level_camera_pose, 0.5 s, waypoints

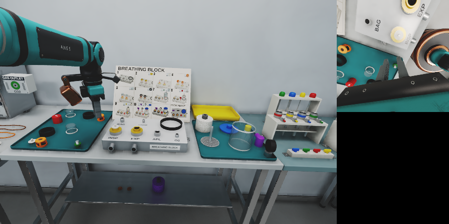R -267 297 613, 1 100 0, 55 0 -83, 22. Camera 436, 2 41 91, 100 -4 0
R433574403501600500555500417022

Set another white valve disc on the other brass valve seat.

R380575399500600500554500416022
